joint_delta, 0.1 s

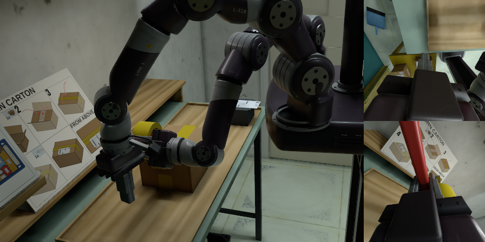R joints -62 62 36 51 74 -78 -84, 496 192 246, 99 -14 -3, -5 -58 81, 26. L joints 27 26 34 83 0 38 -48, 431 381 224, -1 0 -100, -36 -93 1, 0. Torso joints 786. Base. Camera 69 1061 740, 28 -87 -41, -96 -26 -9

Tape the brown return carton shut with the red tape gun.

R500560364611492488526490 L500492525481500502500500 T503 B500500500
